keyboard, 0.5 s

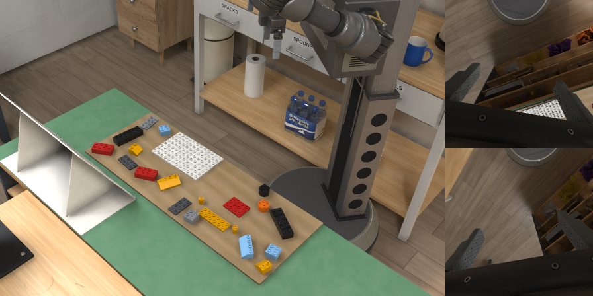R 111 882 1789, 0 100 -1, 18 0 -98, 110. L 181 907 1525, 0 100 0, 18 0 -98, 110. Base. Camera 1172, 2 66 75, 100 -3 0

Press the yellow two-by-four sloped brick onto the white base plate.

R> s2 L> s1 B 27 1 4.8
